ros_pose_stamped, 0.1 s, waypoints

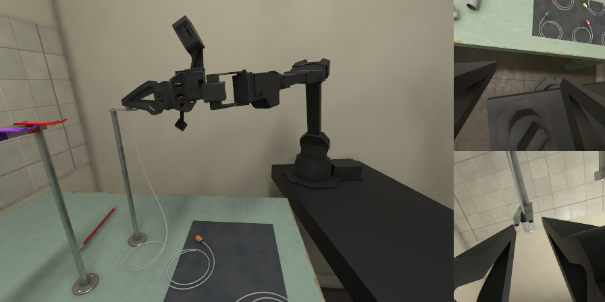R 590 -157 318, 98 -16 -8, 16 99 0, 28. L 228 498 297, 49 -23 -84, -33 -94 6, 66. Camera 454 237 347, -8 -94 -32, -100 9 -1
right_pose: {position: {x: 0.5903, y: -0.1575, z: 0.3182}, orientation: {x: 0.061, y: 0.734, z: -0.053, w: 0.674}}
right_gripper: {position: 0.0283}
left_pose: {position: {x: 0.2282, y: 0.4982, z: 0.2966}, orientation: {x: 0.947, y: -0.154, z: 0.270, w: 0.076}}
left_gripper: {position: 0.0660}

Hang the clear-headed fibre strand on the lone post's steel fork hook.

right_pose: {position: {x: 0.5908, y: -0.1572, z: 0.3166}, orientation: {x: 0.063, y: 0.731, z: -0.053, w: 0.678}}
right_gripper: {position: 0.0395}
left_pose: {position: {x: 0.2280, y: 0.4980, z: 0.2967}, orientation: {x: 0.947, y: -0.156, z: 0.270, w: 0.076}}
